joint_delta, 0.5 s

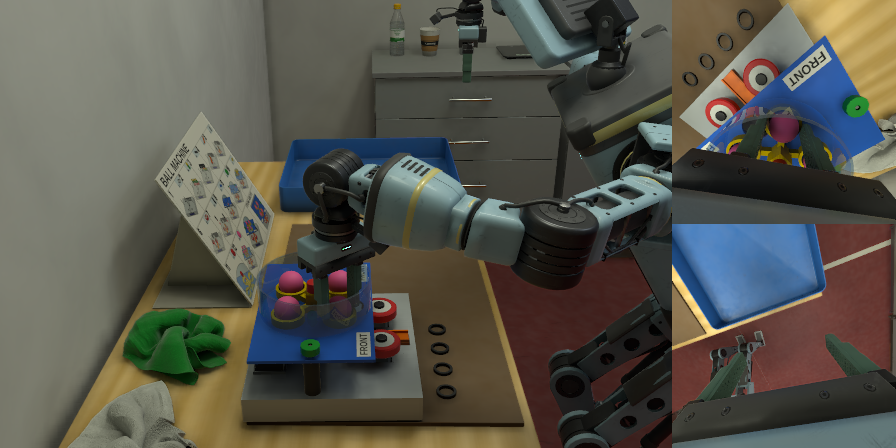R joints 39 119 7 104 122 -97 15, 380 -486 290, 0 0 -100, 0 -100 0, 110. L joints 128 57 -87 76 91 -100 -25, 574 443 149, 0 0 -100, 70 71 0, 46. Torso joints 348. Base. Camera 413 1374 728, 15 -89 -42, -99 -16 -3

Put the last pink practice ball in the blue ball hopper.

R501501501500501499500500 L577494499493526430504500 B500500500
